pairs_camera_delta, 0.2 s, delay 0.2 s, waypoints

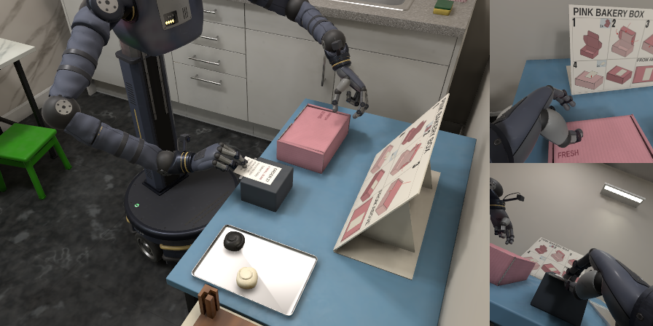R -9 3 1257, 91 37 19, 38 -55 -74, 0, tips 15 40 123, 23 51 125, 6 54 125, -10 40 61, -21 39 55. L 312 -161 1377, -30 95 12, -93 -32 16, 47, tips 15 -16 124, 24 -78 126, 6 -78 125, -10 -40 66, -22 -39 59. Base. Camera 890, -3 -77 -64

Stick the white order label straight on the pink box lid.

R: position x=-8 y=-22 z=-17 rotation rx=+0.7 ry=-0.3 rz=-0.1 thumb thumb_x=+1 thumb_y=+11 thumb_z=-4 index index_x=-2 index_y=-7 index_z=-3 middle middle_x=+0 middle_y=-8 middle_z=-4 ring ring_x=+0 ring_y=+0 ring_z=-3 little little_x=+0 little_y=+0 little_z=-2 | L: position x=+0 y=+0 z=+0 rotation rx=+0.0 ry=-0.2 rz=+0.3 grip=-1 thumb thumb_x=+0 thumb_y=+0 thumb_z=+0 index index_x=+0 index_y=+0 index_z=+0 middle middle_x=+0 middle_y=+0 middle_z=+0 ring ring_x=+0 ring_y=+0 ring_z=+0 little little_x=+0 little_y=+0 little_z=+0 | base forward=+0 left=+0 turn_left=+0.0
